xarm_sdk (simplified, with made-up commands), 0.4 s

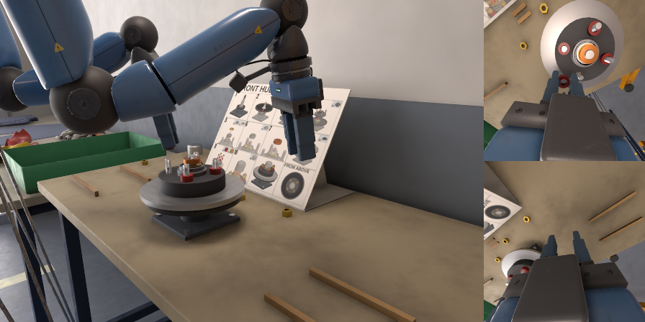R 462 -392 187, 14 -6 -99, -42 -91 0, 34. L 377 -93 170, 16 -13 -98, -68 -74 -1, 23. Base. Camera -22 -810 341, 62 74 -26, 76 -65 -2
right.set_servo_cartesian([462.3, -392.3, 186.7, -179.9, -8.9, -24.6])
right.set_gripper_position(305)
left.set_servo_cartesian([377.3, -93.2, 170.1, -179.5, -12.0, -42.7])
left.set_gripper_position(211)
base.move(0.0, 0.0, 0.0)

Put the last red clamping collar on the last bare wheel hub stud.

right.set_servo_cartesian([462.4, -392.4, 186.6, -179.9, -8.9, -24.6])
left.set_servo_cartesian([357.2, -126.8, 166.9, -180.2, -11.8, -44.6])
left.set_gripper_position(0)
base.move(0.1, -0.1, 0.0)
